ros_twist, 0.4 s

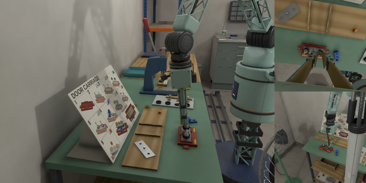R 472 577 873, -13 -1 -99, 0 -100 0, 19. Base. Camera 505 1465 1338, 19 -91 -36, -98 -20 -1

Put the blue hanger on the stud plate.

twist: {linear: {x: -0.002, y: -0.013, z: 0.040}, angular: {x: -0.01, y: -0.01, z: -0.13}}
gripper: {position: 0.019}
cmd_vel: {linear: {x: 0.000, y: 0.000}, angular: {z: 0.000}}
